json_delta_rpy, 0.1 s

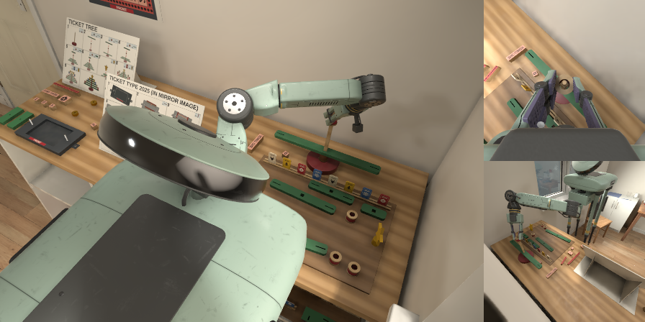R 814 -71 229, 42 40 -82, 70 -71 1, 28. Base. Camera -133 -242 986, 60 33 -73, 48 -88 0

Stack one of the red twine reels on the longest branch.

{"arm": {"position": {"x": 0.0, "y": 0.1, "z": -16.2}, "grip": 0.15}}
